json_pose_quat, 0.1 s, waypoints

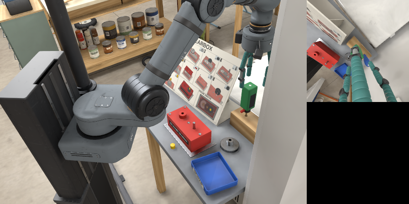R 539 285 1111, 0 -1 -100, 79 61 -1, 77. Base. Camera 392 -555 1722, -21 74 -64, 98 17 -11
{"arm": {"position": [0.539, 0.285, 1.111], "rotation": [0.000, -0.439, -0.898, 0.004], "gripper": 0.077}, "base": [0.000, 0.000, 0.000]}

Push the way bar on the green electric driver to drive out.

{"arm": {"position": [0.541, 0.290, 1.071], "rotation": [0.000, -0.438, -0.899, 0.003]}}
